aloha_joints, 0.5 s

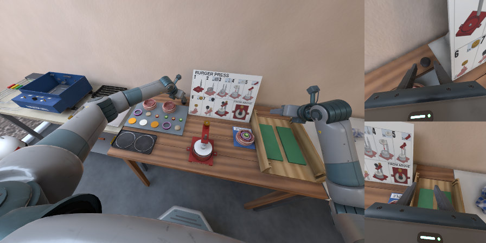R joints 28 39 -8 116 -147 89 22, 692 -396 192, 71 0 -71, -1 -100 0, 60. L joints 65 28 -72 72 -127 53 24, 853 163 65, 56 -22 -80, -36 -93 0, 56. Torso joints 805. Base. Camera 133 14 666, 64 13 -76, 20 -98 0
[1.131, 0.493, -1.264, 1.252, -2.212, 0.927, 0.424, 0.44, 0.485, 0.675, -0.147, 2.021, -2.567, 1.552, 0.390, 0.47, 0.805, 0.000, 0.000, 0.000]

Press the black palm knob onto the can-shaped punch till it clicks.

[1.111, 0.391, -1.269, 1.041, -2.193, 0.825, 0.326, 0.44, 0.484, 0.675, -0.147, 2.022, -2.567, 1.553, 0.390, 0.47, 0.805, 0.000, 0.000, 0.000]
